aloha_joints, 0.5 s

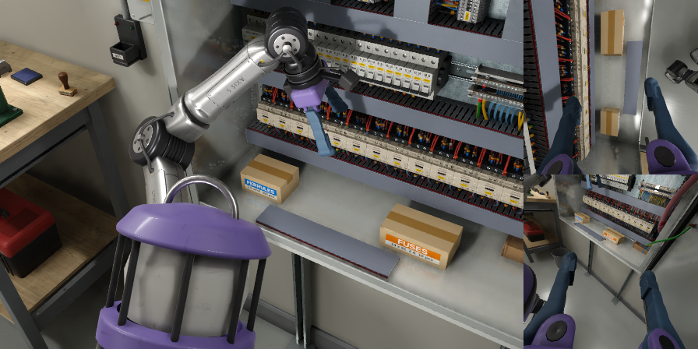R joints 46 31 -20 122 -84 69 -14, 421 -64 204, 14 96 -24, 99 -15 -3, 100. L joints 15 99 27 97 -75 109 -17, 364 533 273, 36 -3 -93, -48 -86 -16, 100. Torso joints 156. Camera 115 -292 889, 10 76 -64, 98 -19 -7
[0.263, 1.736, 0.479, 1.699, -1.317, 1.902, -0.301, 1.00, 0.800, 0.544, -0.340, 2.135, -1.465, 1.206, -0.244, 1.00, 0.156]

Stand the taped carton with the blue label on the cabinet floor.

[0.268, 1.937, 0.160, 1.675, -1.312, 1.915, -0.506, 1.00, 0.803, 0.544, -0.340, 2.134, -1.465, 1.207, -0.243, 1.00, 0.155]
